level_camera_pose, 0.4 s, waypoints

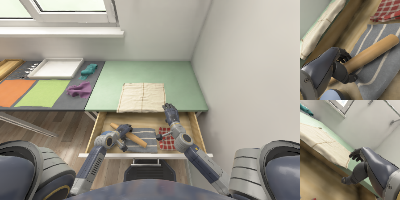R 101 590 314, -10 82 56, -14 -57 81, 75, tips 15 2 125, 21 92 126, 4 92 125, -13 92 121, -27 94 107. L -164 745 221, 1 100 3, -49 3 -87, 57, tips 15 -11 124, 21 -83 125, 4 -83 125, -13 -83 122, -28 -85 110. Base. Head 0 54. Camera 1427, 0 81 58, 100 0 0
R525647329490582556486443581075t500500500i500500500m500500500r500500500l500500500 L459686305501600503451503413057t500500500i500500500m500500500r500500500l500500500 B500500500 E500500

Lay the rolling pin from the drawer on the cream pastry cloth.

Ri500501500m500499500 L459686305501600503451503413045t500495500i500506500m500506500r500506500l500504499
